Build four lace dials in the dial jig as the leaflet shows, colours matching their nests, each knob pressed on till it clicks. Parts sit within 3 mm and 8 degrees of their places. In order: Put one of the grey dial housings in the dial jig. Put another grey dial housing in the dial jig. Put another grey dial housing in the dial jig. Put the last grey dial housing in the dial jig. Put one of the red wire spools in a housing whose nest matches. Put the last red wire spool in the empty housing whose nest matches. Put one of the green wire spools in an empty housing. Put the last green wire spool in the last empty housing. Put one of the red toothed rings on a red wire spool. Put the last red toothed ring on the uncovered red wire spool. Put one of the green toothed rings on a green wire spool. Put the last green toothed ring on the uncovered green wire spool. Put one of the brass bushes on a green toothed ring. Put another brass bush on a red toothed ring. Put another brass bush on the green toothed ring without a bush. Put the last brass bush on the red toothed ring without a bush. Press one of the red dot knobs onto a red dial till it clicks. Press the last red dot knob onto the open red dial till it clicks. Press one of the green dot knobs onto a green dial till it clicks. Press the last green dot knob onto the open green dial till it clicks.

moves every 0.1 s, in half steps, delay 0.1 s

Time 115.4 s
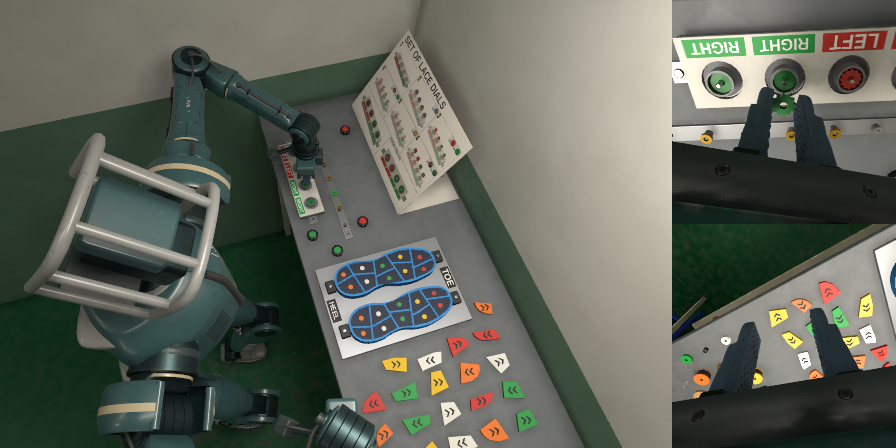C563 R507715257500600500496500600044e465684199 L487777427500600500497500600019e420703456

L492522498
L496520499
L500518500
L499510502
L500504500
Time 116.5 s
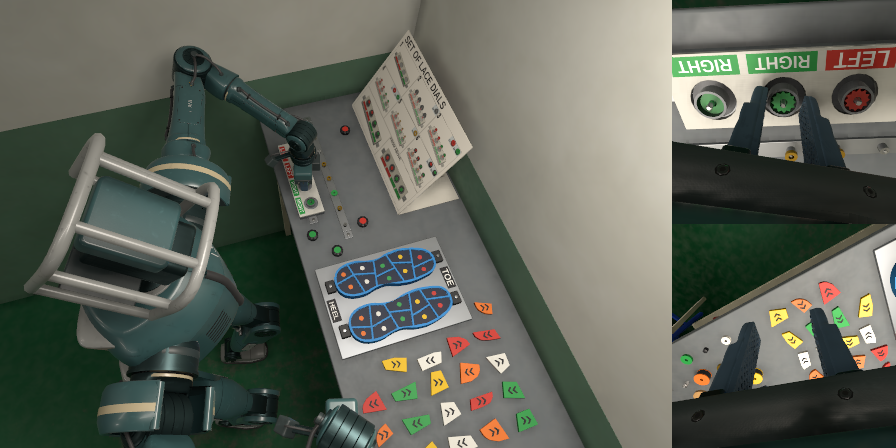C563 R507715257500600500497500600044e465684199 L486783427500600500497500600029e421703456

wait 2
L500484500
L504468499500500500515
L529464492
L559472484
L581490480
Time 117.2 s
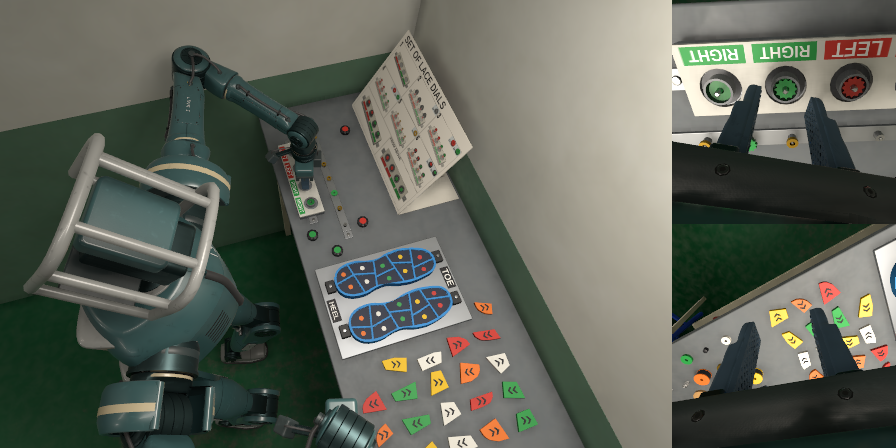C563 R506715257500600500497500600044e465684199 L488778426500600500497500600043e422704456

L583508478
L566512482
L543508490
L520504495
hold
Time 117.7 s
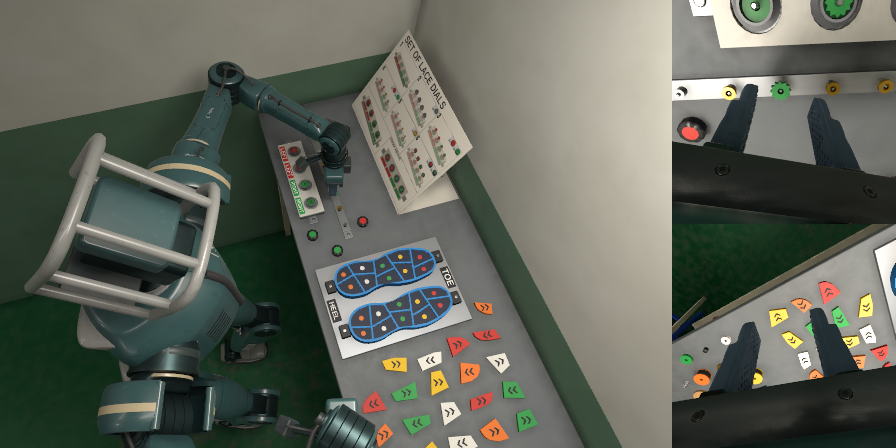C563 R507715257500600500496500600044e465684199 L506778421499600500497500600044e440715455

L500500500
hold
L500502500500500500486
L500514500501500498500
L499528502
L499532502
